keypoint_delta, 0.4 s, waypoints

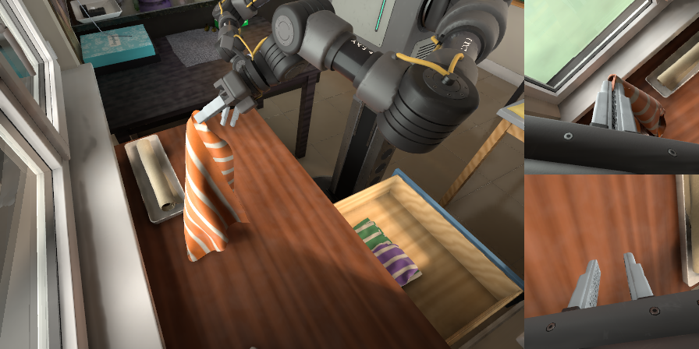R -134 695 855, -32 87 -37, -78 -47 -42, 31. L -130 385 492, -82 54 -20, 21 61 77, 2. Camera 1606, -1 76 65, 100 1 0

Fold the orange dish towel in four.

R500500500500500500500500500 L503475516495493502493493515
